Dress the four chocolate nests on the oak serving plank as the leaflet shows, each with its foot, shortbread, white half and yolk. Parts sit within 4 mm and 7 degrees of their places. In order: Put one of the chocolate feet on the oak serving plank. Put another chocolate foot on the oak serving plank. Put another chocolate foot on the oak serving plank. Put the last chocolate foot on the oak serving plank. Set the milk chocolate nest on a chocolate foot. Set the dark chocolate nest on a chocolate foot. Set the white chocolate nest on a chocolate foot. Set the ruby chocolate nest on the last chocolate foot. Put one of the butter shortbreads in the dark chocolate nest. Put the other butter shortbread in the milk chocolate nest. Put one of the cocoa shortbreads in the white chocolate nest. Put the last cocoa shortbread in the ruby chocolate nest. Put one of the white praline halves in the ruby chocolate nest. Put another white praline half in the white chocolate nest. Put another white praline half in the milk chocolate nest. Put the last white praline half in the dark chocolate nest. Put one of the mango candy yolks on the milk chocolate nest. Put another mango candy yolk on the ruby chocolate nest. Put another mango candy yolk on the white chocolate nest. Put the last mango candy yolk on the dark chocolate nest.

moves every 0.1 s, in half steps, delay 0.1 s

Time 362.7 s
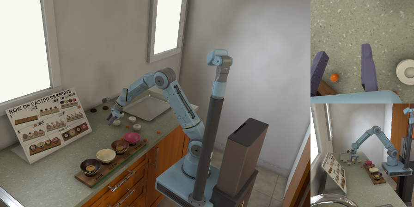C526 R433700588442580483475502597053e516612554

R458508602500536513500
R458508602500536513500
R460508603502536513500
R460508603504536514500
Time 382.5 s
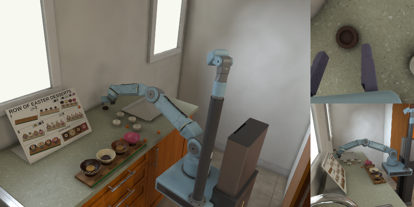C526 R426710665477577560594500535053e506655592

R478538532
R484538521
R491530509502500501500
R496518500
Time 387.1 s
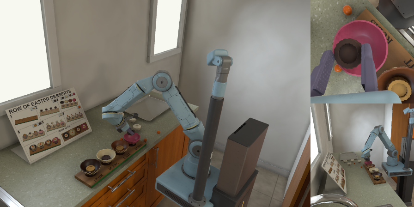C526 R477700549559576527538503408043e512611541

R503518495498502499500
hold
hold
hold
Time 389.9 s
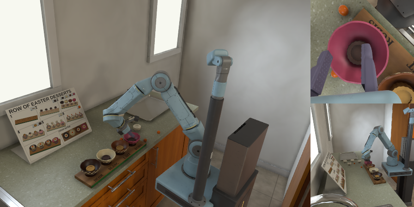C526 R478702551559577525535503406047e511612542

R488488573497534510500
R488494577497534510500
R488500577497534510500
R485504578499536511500
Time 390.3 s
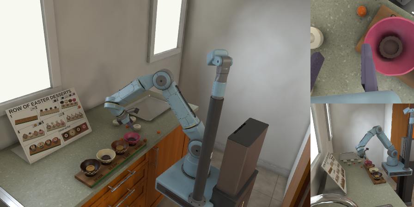C526 R476698568557582508510503401061e514613552

R485508578499536511500
R487508579499536511500
R487510579501536512500
R487512579501536510500
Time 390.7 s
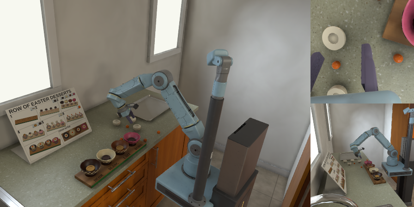C526 R473699583552585494486501401061e513617560

R486512577501534510500
R486514577503532511500
R488516569502528508500
R488518560502522505500
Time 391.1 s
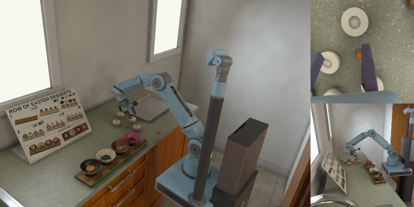C526 R470702600542589483461501408061e512624570

R491518543502512505500
R498514521501504503500
R500508509
hold
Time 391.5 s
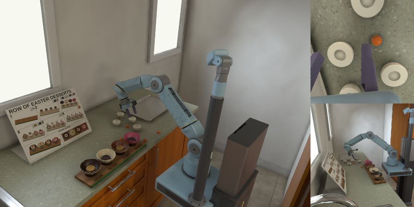C526 R468706610537591479451500413061e511630577

R500500500
hold
hold
hold
R499506511
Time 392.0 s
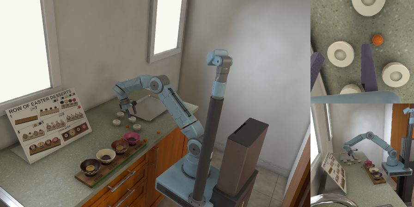C526 R468706610537591479451500413061e511630577

R496516520
R496532528501502498500
R498544524
R499542518
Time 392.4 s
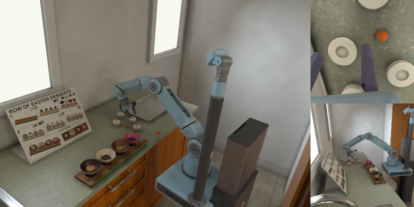C526 R468709613537590479451500413061e509634579

R501532507
R501520503
R501512503
R501506503
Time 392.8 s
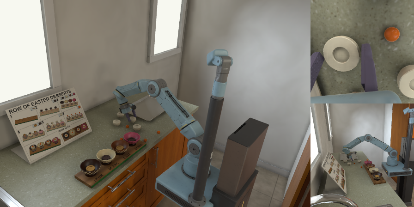C526 R468717616538590479451501413061e508638582

R502502501
R502502501500500500488
hold
hold
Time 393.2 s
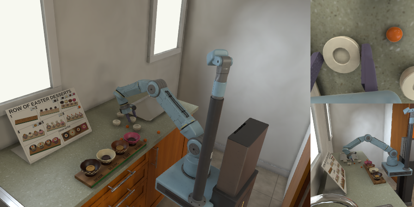C526 R468717616537590479451501413059e508638582

hold
hold
R498500499500500500496
hold
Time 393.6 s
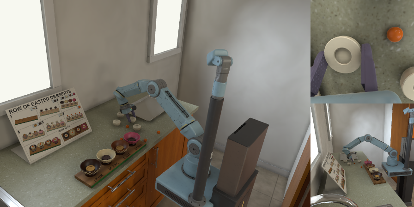C526 R468718616538590479451501413051e508638582

R500500500
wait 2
R500494500
R500488500
R501474498
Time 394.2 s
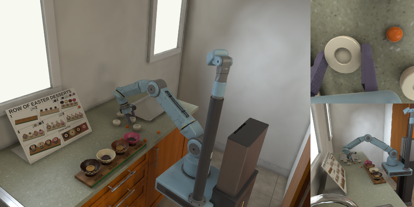C526 R468717616538590479451501413051e508638582

R499460493
R501444478
R503436456
R506438435
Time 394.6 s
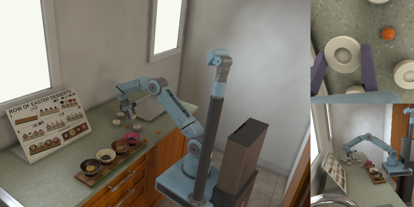C526 R468709614537590479450501413051e510634579

R508448418e528440456
R507460406
R509468400
R507476399
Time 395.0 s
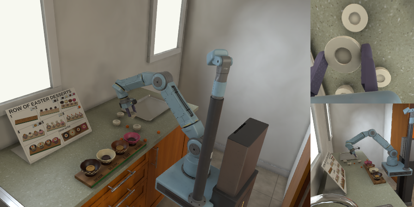C526 R469698597537591480450501413051e515621569

R508482397
R508486397
R509490396499498502500
R508496397
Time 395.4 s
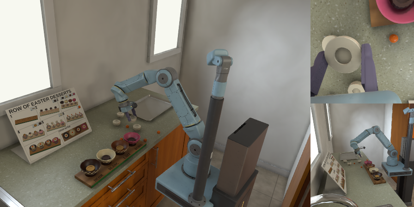C526 R471694575537590479451501413051e519612558

R508502405
R505514419
R504522438
R502524462
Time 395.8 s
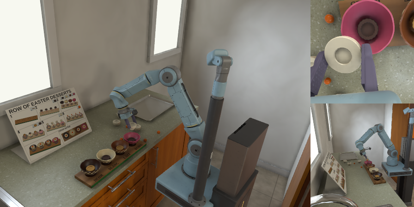C526 R473694555537591480451500413051e522607549

R501520485
hold
hold
R500500500
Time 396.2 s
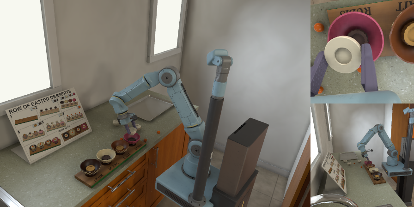C526 R473699550537591479451500413051e521607547

hold
R500502500
R500510491
R500520479499500497500
R499526481
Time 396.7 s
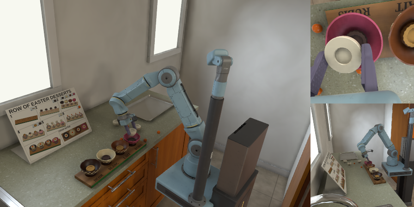C526 R473700548537591479451500413051e520607547

R500526491
R501520498
R500514500
R500508500
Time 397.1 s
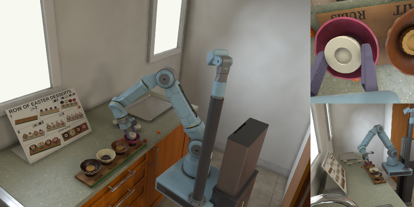C526 R473705546538590479451500413051e518609548

R500504500
hold
hold
hold
R500500500500500500510
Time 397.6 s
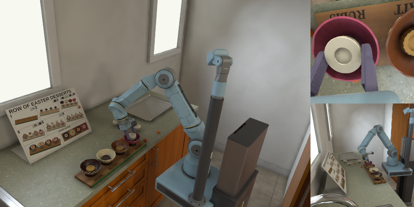C526 R473706546538590479451500413051e517610548

R500500500500500500505
hold
hold
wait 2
R501498498
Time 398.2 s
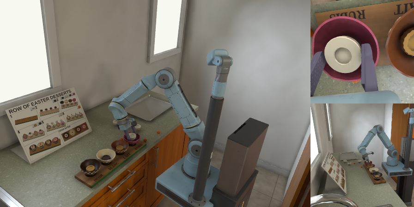C526 R473706546538590479451500413056e517610548

R499496497
R497486496
R498476499
R500466509
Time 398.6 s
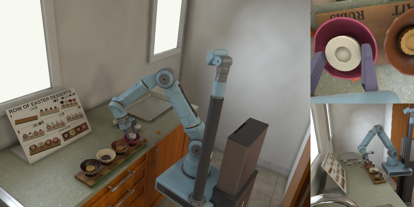C526 R473704546538590479451500413056e517609547

R502462522
R503472545500502500500
R507486567500506500505
R508502586500506500500
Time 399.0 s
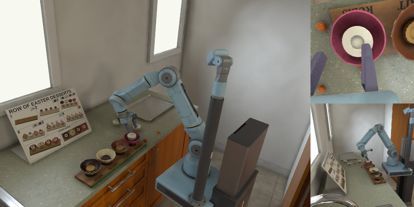C526 R473697553537590479450500413056e521607548

R509512596502506501500
R508520598502506501500
R508524595499506502500
R507526579499506502500
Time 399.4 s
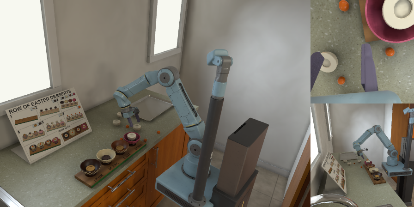C526 R475700573536591477446500416061e521610556

R506526560
R505522537
R501518519
hold
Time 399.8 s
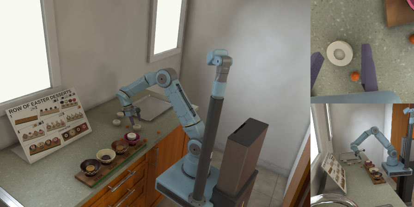C526 R476705585535591476444500417061e519615564

R499504502500502500500
hold
hold
R500506509
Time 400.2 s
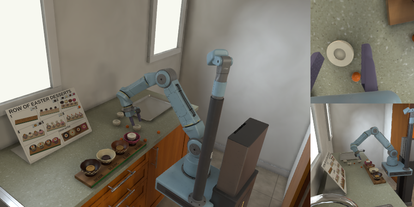C526 R476706585535591476444500417061e519616565

R500516521501500498500
R503532529
R505542525
R502540517500502500500
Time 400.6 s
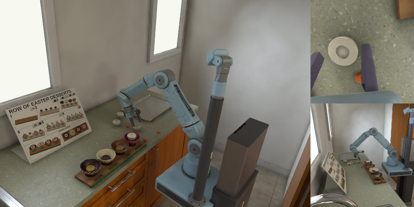C526 R477711589536590476444500417061e517618567

R501532507
R501522503
R504512502
R503506504
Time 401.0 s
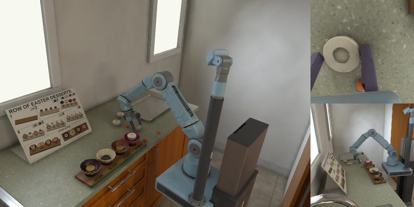C526 R477717591535590476443500418061e515622570

hold
hold
R500500500500500500488
hold
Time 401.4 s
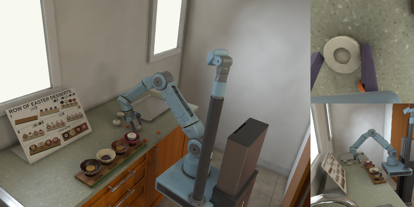C526 R477718592535590476443500418061e515622571

hold
hold
R500500500500500500497
hold
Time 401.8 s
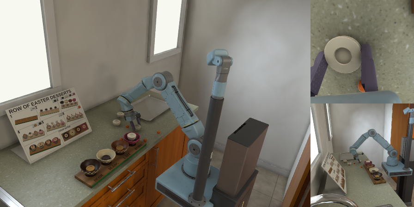C526 R477718592535590476443500418051e515622571

hold
R500494500
R500486500
R499472497
R497456494
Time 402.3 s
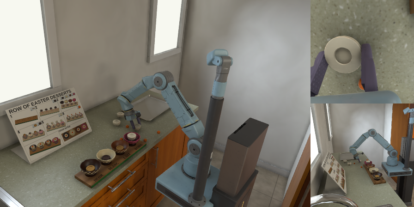C526 R477716592535590476443500418050e515621570

R486440479
R476430464
R461438442
R450452425
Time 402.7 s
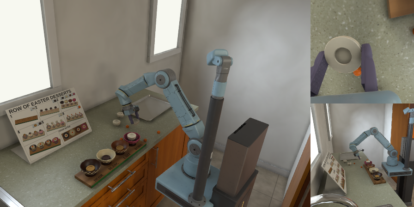C526 R474703586535591476443500418050e518617565

R442468414
R442480410
R446488407500498500500
R449490404
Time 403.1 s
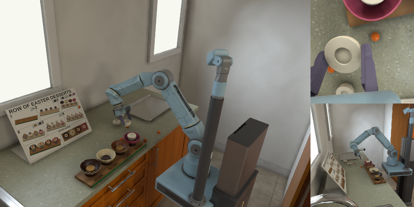C526 R461696567535590476443500418050e514615557

R451490401
R458490400
R465488397
R468488394
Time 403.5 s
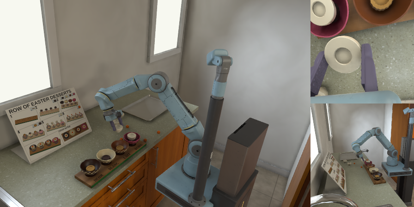C526 R452694546536590476444501417050e508616548

R474490393
R478492393499500502500
R482496395
R484504398
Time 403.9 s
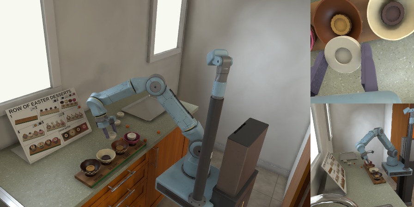C526 R446692523535591476444500417050e504616538

R487518415
R490528435
R492528464
R497522485
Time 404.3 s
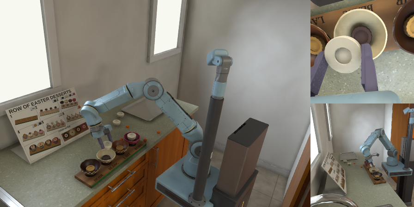C526 R443696506535591476444500417050e500619530

R499514497
hold
hold
hold
R499510488
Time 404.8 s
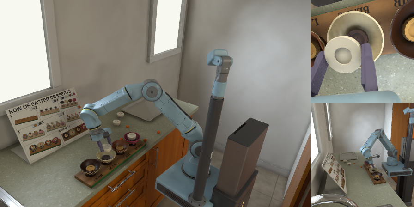C526 R443699505535591476444500417050e499620530

R500520479
R499528481
R499528493
R499522497
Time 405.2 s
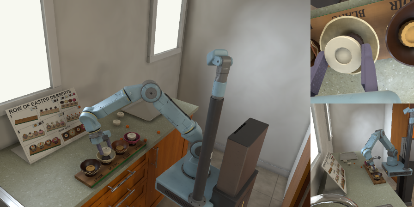C526 R443702502535591476444500417050e497621528

R501512498
R500506500e496506507
R500504500
hold
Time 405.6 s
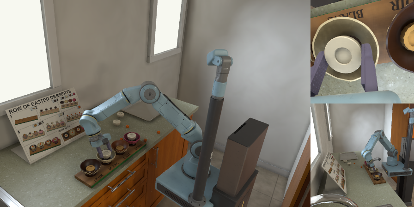C526 R443706502535591476444500417050e496623529

hold
hold
hold
R500500500501500498506
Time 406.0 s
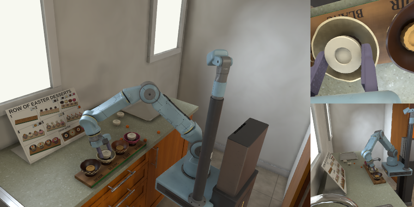C526 R443706502535591476444500417050e496623529

hold
hold
hold
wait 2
R500498500
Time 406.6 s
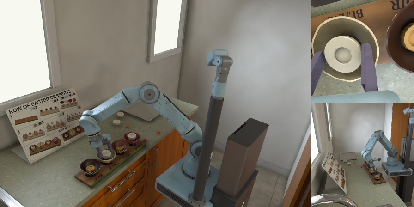C526 R443706502536590476444501417056e496623529

R498494499
R499484497
R498474499
R500466513
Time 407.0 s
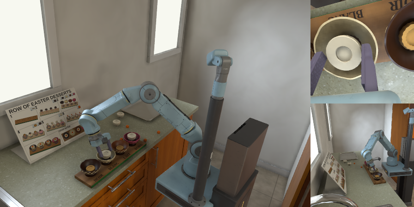C526 R443704501536590476444501417056e496623529

R500466534500502500500
R502474564500508500500
R502484585500518500505
R502492601500534500500
